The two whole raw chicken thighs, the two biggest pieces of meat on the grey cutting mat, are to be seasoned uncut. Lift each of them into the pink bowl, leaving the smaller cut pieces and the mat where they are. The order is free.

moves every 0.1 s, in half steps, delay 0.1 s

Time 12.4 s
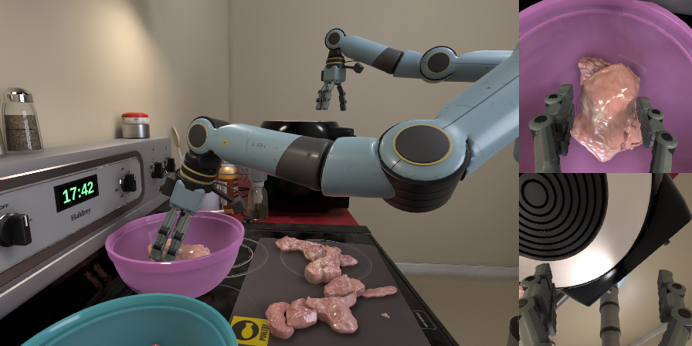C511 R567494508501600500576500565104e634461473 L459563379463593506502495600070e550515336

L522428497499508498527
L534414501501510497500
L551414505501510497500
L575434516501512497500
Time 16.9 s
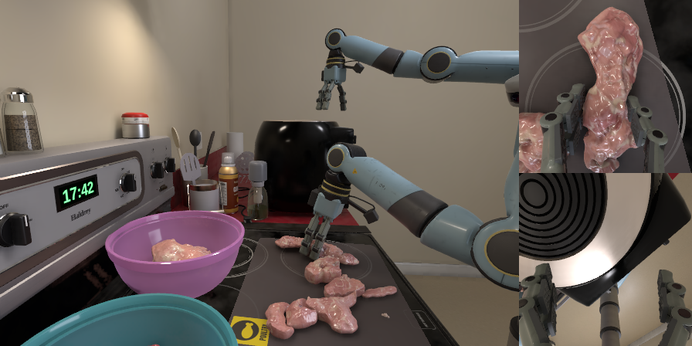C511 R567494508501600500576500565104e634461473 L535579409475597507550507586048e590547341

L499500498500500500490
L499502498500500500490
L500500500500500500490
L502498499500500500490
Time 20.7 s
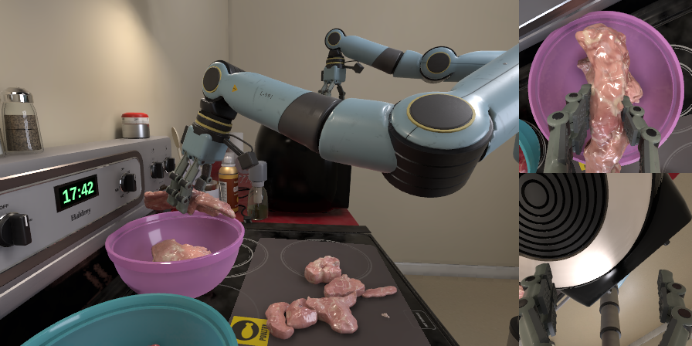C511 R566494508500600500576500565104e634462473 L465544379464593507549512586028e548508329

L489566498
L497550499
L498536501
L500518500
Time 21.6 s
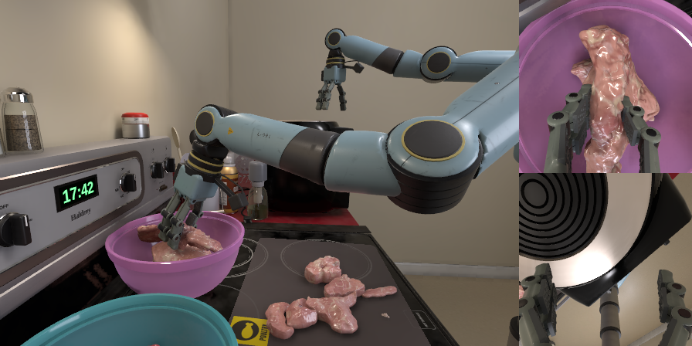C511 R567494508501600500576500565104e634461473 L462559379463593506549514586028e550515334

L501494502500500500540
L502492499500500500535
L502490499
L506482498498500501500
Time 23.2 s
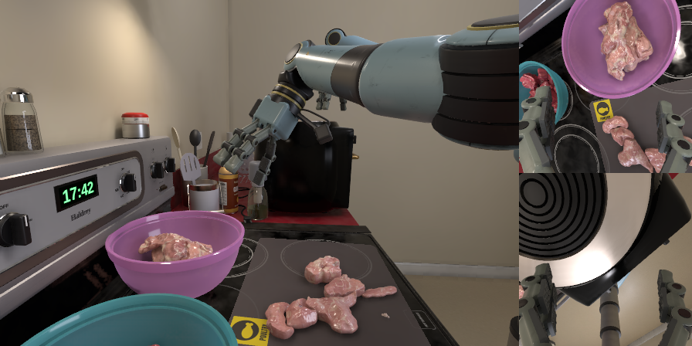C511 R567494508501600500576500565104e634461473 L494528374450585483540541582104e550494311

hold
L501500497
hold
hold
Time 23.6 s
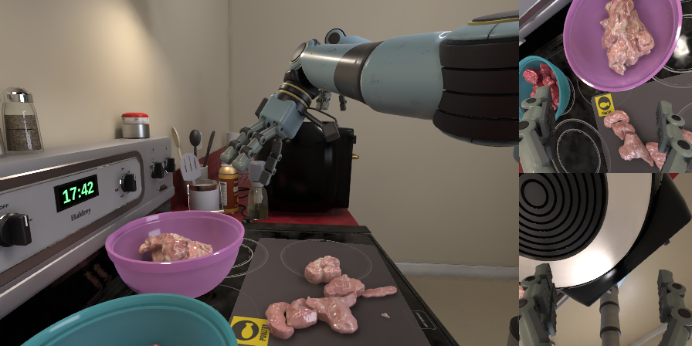C511 R567494508501600500576500565104e634461473 L496527373451585481540542582104e550493310

hold
hold
hold
hold
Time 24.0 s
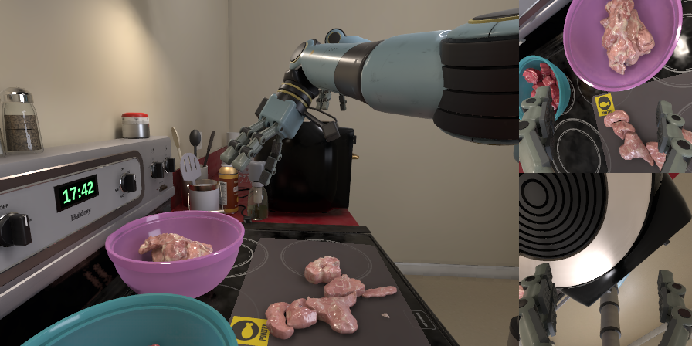C511 R567494508501600500576500565104e634461473 L496527373451585481540542582104e550493310

hold
hold
hold
hold
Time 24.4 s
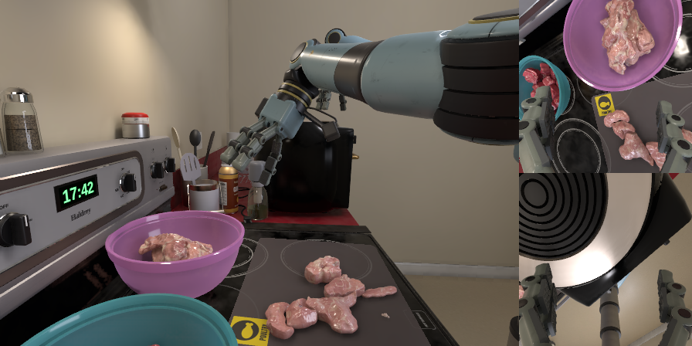C511 R567494508501600500576500565104e634461473 L496527373451585481540542582104e550493310

done
